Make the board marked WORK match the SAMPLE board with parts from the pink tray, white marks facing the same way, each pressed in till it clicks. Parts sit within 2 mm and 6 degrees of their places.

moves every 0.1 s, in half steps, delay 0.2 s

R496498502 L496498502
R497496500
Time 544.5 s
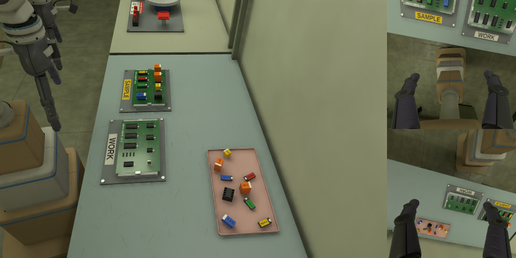C547 R435593362500600500470500595126t500426646i500574647e404503319 L410607432500600500530500405126t500575646i500426647e391528481

R501494496501502498500
R508492488503508497500
R514490478505512494500e487504478
R517488467508516494500e479506469
R519488459509520492500e474510462
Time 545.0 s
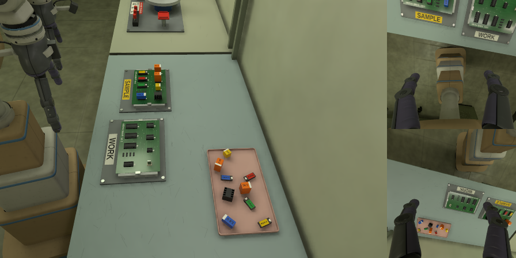C547 R437592361501600501473499596126t500426646i500574647e403503318 L410607432500600500530500405126t500575646i500426647e391528481

R524488450512522492500e471516454
R523490441515524492500e467522449
R522496437516528493500e465532442
R517502436518530491500e464542441
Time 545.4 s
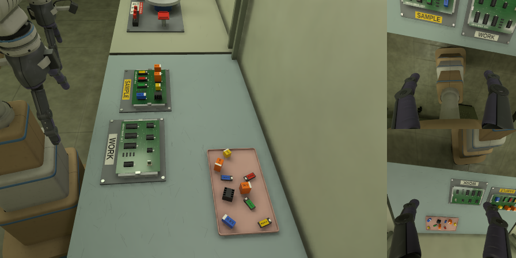C547 R442590352506599508486493599126t500426646i500574647e397505309 L410607432500600500530500405126t500575646i500426647e391528481

R513514438521528494500e464550441
R508526441524526497500e468560442
R506540450524524499500
R503552466524522502500
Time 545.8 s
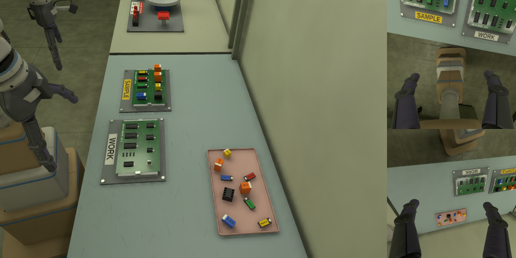C547 R447592338514597521506478597126t500426646i500574647e388515295 L410607432500600500530500405126t500575646i500426647e391528481

R499566483526516504500e494590458
R496574505525510505500e507600467
R496580526523504509500e522600477
R497582547521496510500e536594491
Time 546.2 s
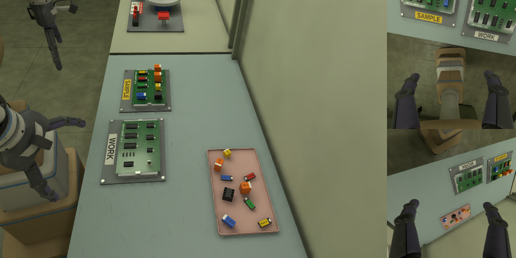C547 R448603330517591538521459589126t500426646i500574647e384532284 L410607432500600500530500405126t500575646i500426647e391528481

R495582564518488510500e550592503
R495576577511482509500
R491570584506478508500e567568526
R490558583502474504500e571548534
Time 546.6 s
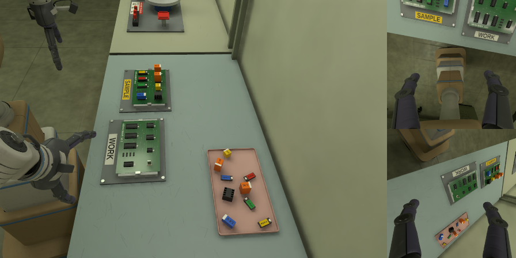C547 R448621340510584553523446581126t500426646i500574647e391553281 L410607432500600500530500405126t500575646i500426647e391528481

R492548577494468500500e575530545
R494542566488468498500e575514550
R497536553484468497500e571498555
R502528538480466493500e569488558
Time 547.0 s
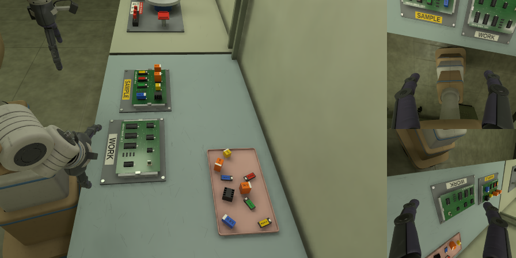C547 R447635358495583555508445583126t500426646i500574647e406564289 L410607432500600500530500405126t500575646i500426647e391528481

R507520519475468489500e564476557
R516514506471470488500e556468561
R522506492472476487500e545462552
R527500484472478487500e538456548
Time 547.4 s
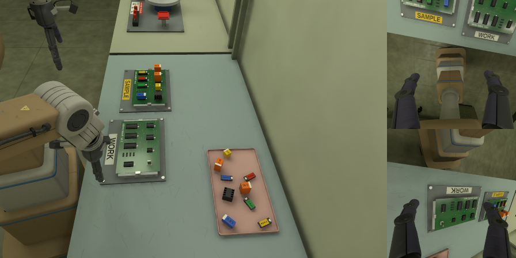C547 R448643366486591540484458589126t500426646i500574647e421562301 L410607432500600500530500405126t500575646i500426647e391528481

R532492475472480484500e529454546
R532486472473484485500e522460539
R530484473476488488500e517466535
R526484475479490488500e513468532
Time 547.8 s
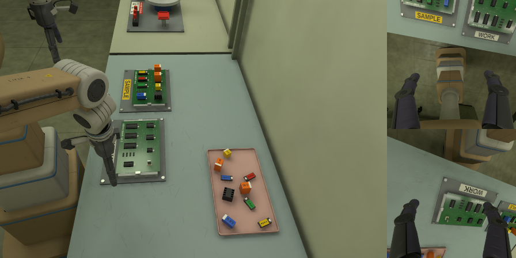C547 R454644361491598518465480591126t500426646i500574647e428552311 L410607432500600500530500405126t500575646i500426647e391527481

R521482481485492490500e509474526
R514486486488496492500e506480518
R506490492493498496500
hold
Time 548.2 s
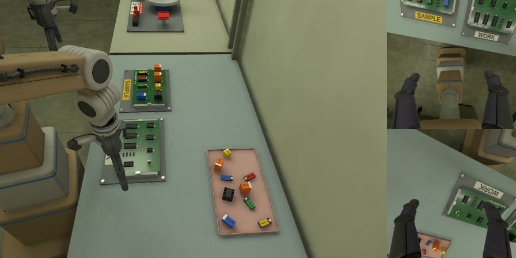C547 R461641355498600503456496590126t500426646i500574647e431545317 L410607432500600500530500405126t500575646i500426647e391528481

hold
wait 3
R493494502
hold
hold
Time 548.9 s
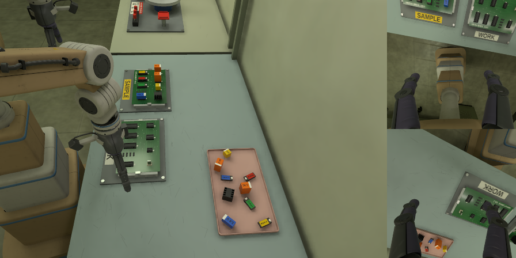C547 R462640354500600500455500590126t500426646i500574647e431544318 L410607432500600500530500405126t500575646i500426647e391528481

hold
B500497504
B500489513
B501479524
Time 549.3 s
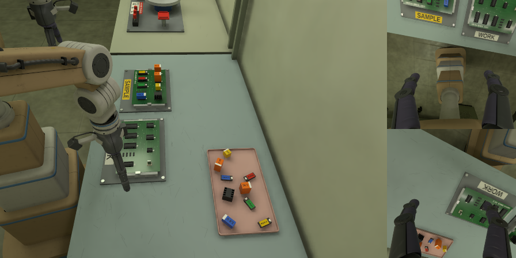C547 R462640354500600500455500589126t500426646i500574647e431544318 L410607432500600500530500405126t500575646i500426647e391528481

B502469535
B503461545
B504454554
B505447561
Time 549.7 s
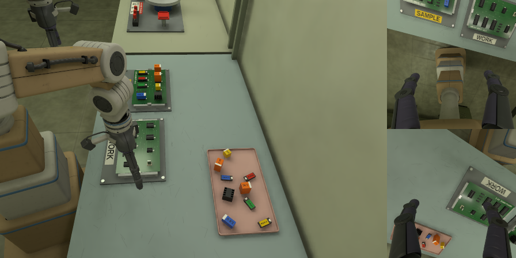C547 R470640355500600500448500585126t500426646i500574647e440544316 L412607428500600500538500408126t500575646i500426647e390528476

B506442567
B506439572
B506439572
B506437572
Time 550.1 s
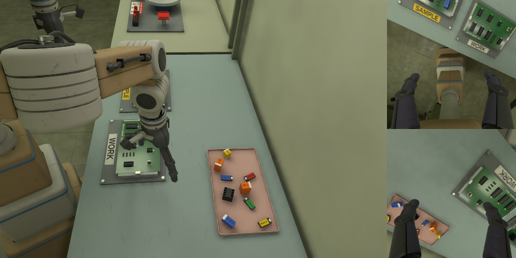C547 R490640359500600500433500574126t500426646i500574647e466544316 L419607419500600500555500416126t500575646i500426647e388528463

B506439570
B505443566
B504449559
B504455552
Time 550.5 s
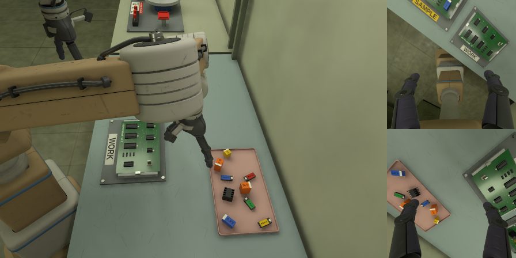C547 R510640368500600500419500558126t500426646i500574647e496544321 L427607412500600500571500430126t500575646i500426647e388528449

B503464542
B502472532
B501483520
B500492509
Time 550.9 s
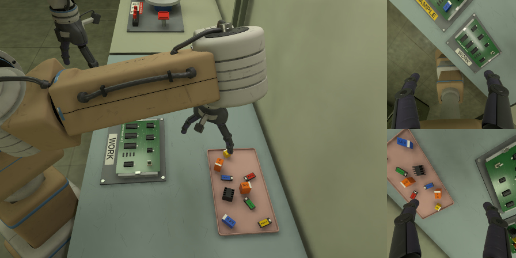C547 R522640377500600500411500545126t500426646i500574647e517544329 L434607408500600500581500441126t500575646i500426647e389528438

hold
hold
hold
hold
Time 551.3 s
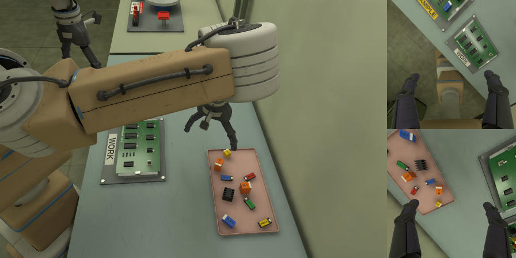C547 R524640379500600500410500543126t500426646i500574647e522544331 L435607408500600500582500443126t500575646i500426647e390528435

hold
hold
hold
R508496494t500504500i500495500 L479498516e484488513
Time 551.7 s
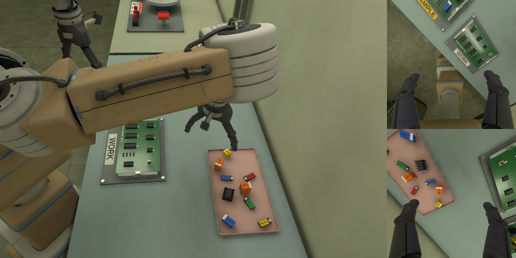C547 R524640378500600500410500543126t500426646i500574647e522544331 L436607407500600500582500443126t500575646i500426647e391528435

R523500488t500512500i500488500 L458498538e460472529
R537522484t500512500i500489500e508530491 L430496564e430460548
R542546481t500510500i500489500 L408496584e409466564
R530562486501498498500t500507500i500489500 L396498595e395484571
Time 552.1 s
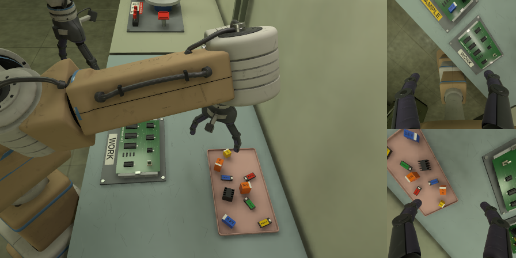C547 R528641377500600500410500543115t500434647i500565647e522544330 L430607413500600500582500443126t500575646i500426647e386525438

R511564493t500505500i500489500e504550508 L398500592e397496563
R501550496t500505500i500489500e501544508 L420498573e414488537
R500528497t500506500i500489500 L448496545e447486513
R498512496t500507500i500489500 L472496521e478494505
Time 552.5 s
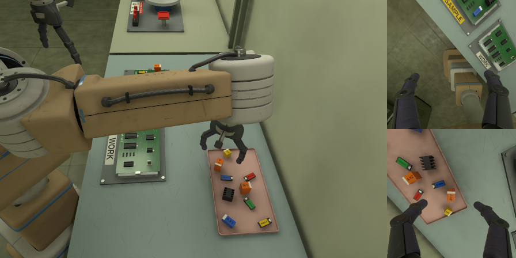C547 R533654374499600500409500542092t500443647i500552647e523554330 L409607433501600500582499443126t500575646i500426647e364520453

Rt500508500i500489500 Le497500500
R497498500t500508500i500489500
Rt500508500i500488500
Rt500508500i500488500
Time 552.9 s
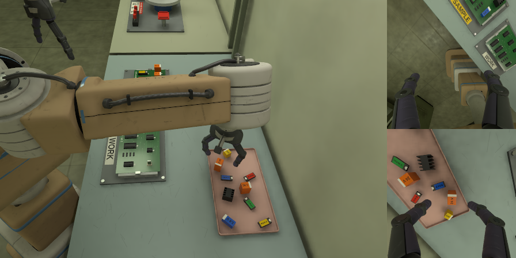C547 R534657374500600500409500542071t500452647i500539647e523557330 L405607437500600500582500443126t500575646i500426647e356518455

Rt500507500i500494500
Rt500511499i500494499 L496498499
Rt500512499 L493496499
Ri500498500
